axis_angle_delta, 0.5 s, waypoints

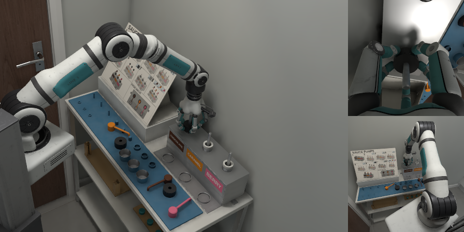R 648 -274 155, 0 0 -100, -50 87 0, 49, tips 0 -33 147, 31 -10 147, 19 26 146, -19 26 146, -31 -10 146. Base. Camera -564 -907 1330, 66 39 -64, 57 -82 9

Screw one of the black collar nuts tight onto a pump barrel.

position: 0.0 0.0 0.0; rotation: 0.00 0.00 -1.00 58.3; gripper: 3.2; thumb: 0.0 1.0 -0.4; index: -1.4 0.5 -0.6; middle: -0.9 -1.1 -0.5; ring: 0.8 -1.1 -0.5; little: 1.2 0.4 -0.5
base: 0.0 0.0 0.0
